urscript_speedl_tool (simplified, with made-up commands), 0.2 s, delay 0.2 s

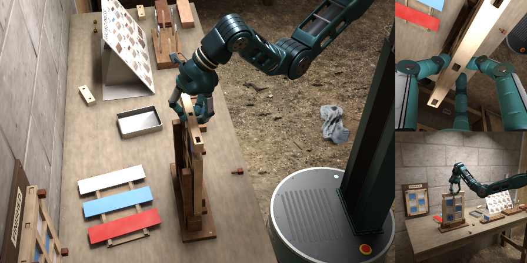R -21 786 870, -8 100 -2, 98 9 17, 23, tips 0 -26 153, 13 8 152, -15 9 151. Base. Camera 1926, -1 70 72, 100 2 0

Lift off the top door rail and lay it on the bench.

speedl(in_tool([0.004, 0.003, -0.008, 0.00, 0.00, 0.00]), a=5)
rq_move(241)
set_thumb([0.000, 0.000, 0.000])
set_index([0.000, 0.000, 0.000])
set_middle([0.000, 0.000, 0.000])
set_base([0.000, 0.000, 0.00])
